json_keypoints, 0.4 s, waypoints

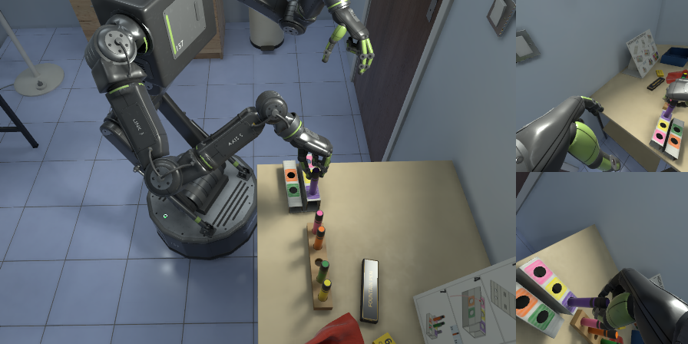R 554 -156 150, 22 -34 -91, 84 54 1, 6, tips 15 33 124, 15 62 125, 7 45 62, -10 43 56, -22 42 51. L 507 127 276, -1 -43 -90, -100 2 0, 88, tips 15 5 124, 24 -98 125, 6 -98 125, -9 -40 66, -21 -39 60. Base. Camera 710 -725 967, -29 51 -81, 89 46 -3
{"right": {"points": [527.5, -115.0, 259.9, 543.5, -162.5, 150.1, 565.2, -148.7, 150.3], "thumb": [15.2, 32.9, 124.3], "index": [15.4, 62.4, 125.2], "middle": [6.7, 44.9, 62.2], "ring": [-10.1, 43.4, 55.7], "little": [-22.0, 41.8, 50.8]}, "left": {"points": [508.2, 178.6, 384.4, 453.3, 127.8, 276.1, 561.2, 126.1, 276.0], "thumb": [14.9, 4.5, 124.1], "index": [23.9, -98.4, 125.1], "middle": [6.4, -98.4, 125.5], "ring": [-9.5, -39.8, 66.2], "little": [-21.1, -38.6, 59.9]}, "base": [0.0, 0.0, 0.000]}

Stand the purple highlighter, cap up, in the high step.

{"right": {"points": [528.4, -115.6, 231.2, 546.9, -160.6, 121.0, 563.8, -149.8, 121.3], "thumb": [17.2, 45.9, 120.3], "index": [17.3, 50.3, 121.3], "middle": [6.7, 44.9, 62.1], "ring": [-10.3, 43.7, 55.5], "little": [-21.6, 41.8, 50.8]}, "left": {"points": [508.3, 178.6, 384.4, 453.2, 127.9, 276.0, 561.5, 126.2, 275.9], "thumb": [14.7, 4.5, 124.1], "index": [24.4, -97.9, 125.1], "middle": [6.4, -98.5, 125.5], "ring": [-9.5, -39.8, 66.3], "little": [-20.9, -38.6, 59.9]}, "base": [0.1, 0.0, 0.000]}
